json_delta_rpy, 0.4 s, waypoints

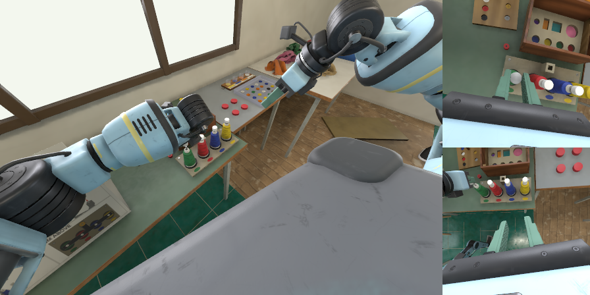R 414 -353 1123, 45 20 -87, 42 -91 1, 32. L 540 -105 960, 49 13 -86, 25 -97 0, 21. Base. Head -30 50. Camera 152 -39 1363, 56 -32 -77, -50 -87 0

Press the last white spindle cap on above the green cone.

{"right": {"position": {"x": 0.8, "y": -0.2, "z": -0.5}, "rotation": {"roll": -0.1, "pitch": -0.3, "yaw": -0.8}}, "left": {"position": {"x": 1.7, "y": -1.0, "z": -16.0}, "rotation": {"roll": -0.6, "pitch": -0.5, "yaw": 0.2}, "grip": 0.00}, "base": {"forward": 0.1, "left": -0.5, "turn_left": 0.0}}
